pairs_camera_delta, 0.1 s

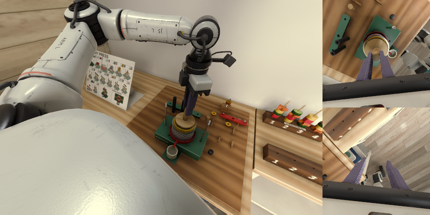R 496 238 250, 0 71 71, 24 68 -69, 60. L 102 9 458, 0 71 70, 15 70 -70, 21. Base. Head 46 45. Camera 550, 0 -71 -71

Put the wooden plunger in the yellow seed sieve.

R: position x=+0 y=+0 z=+0 | L: position x=+1 y=+3 z=+3 grip=-9 | base forward=+0 left=+0 turn_left=+0.0 | head pan=+0.0 tilt=-0.1
